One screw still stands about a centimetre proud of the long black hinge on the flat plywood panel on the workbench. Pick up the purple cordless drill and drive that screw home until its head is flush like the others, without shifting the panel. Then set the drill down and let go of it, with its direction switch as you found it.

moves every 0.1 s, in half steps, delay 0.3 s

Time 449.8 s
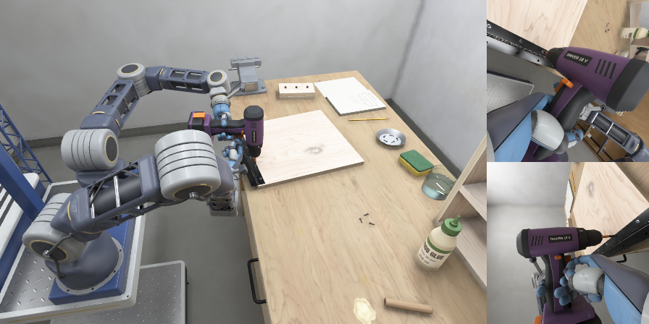C543 R478641430469439573547557568000t527566580i520598599m505534554r491532549e470586340 L477636432502469405485406530022t512478602i518436604m504450604r490446600e390628501

Ri507492503
Ri507492503 L501510498
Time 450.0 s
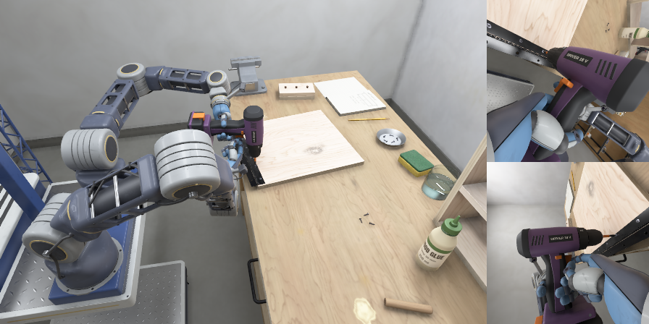C543 R477641430469439573546557568000t527566580i520599598m505534554r491532549e470586340 L477636432502469405485406530022t512478602i518437604m504450604r490446600e390628501

R501498498i507491503 L501510498
Ri507491504
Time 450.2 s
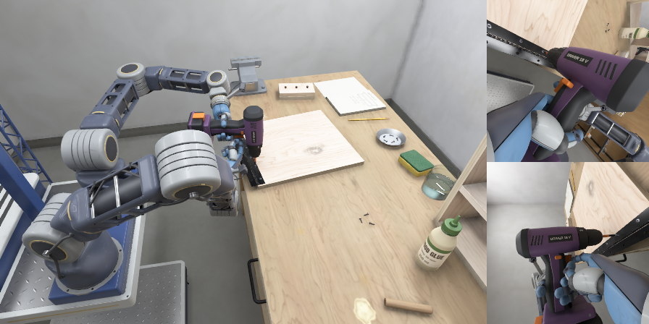C543 R477642430468439572546557568000t527566580i521598598m505534554r491532549e470586340 L477637432502470405484406530022t512478603i517436604m503450604r490446600e389628501

Ri507490504 L500512500
R501496498i507490504
